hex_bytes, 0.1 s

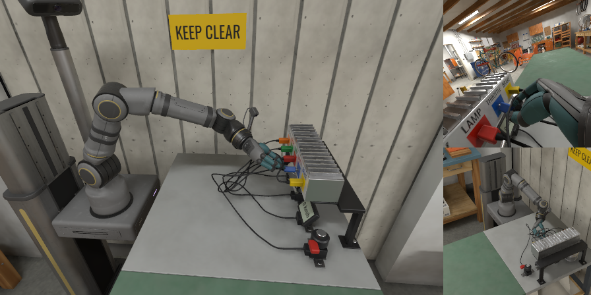R 156 367 538, 87 48 -10, -11 0 -99, 5, tips 12 26 104, 13 51 105, 5 37 63. Base. Camera 536, -1 50 87, 100 2 0

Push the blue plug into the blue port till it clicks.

800800800800800800EFF800800800800800800800800800800800800
